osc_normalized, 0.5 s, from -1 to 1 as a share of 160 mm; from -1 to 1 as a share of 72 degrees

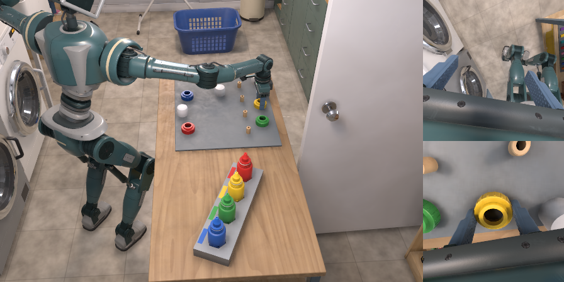R 455 -620 826, -2 -1 -100, 78 63 -2, 57. L 286 366 1077, 1 0 -100, 0 -100 0, 110. Base. Camera -975 -1237 2017, 63 38 -68, 52 -85 0

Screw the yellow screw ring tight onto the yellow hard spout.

[-0.058, -0.020, 0.162, -0.006, -0.001, -0.061, 0.08, 0.000, 0.000, 0.000, 0.000, 0.000, 0.000, -1.00, 0.000, 0.000, 0.000]
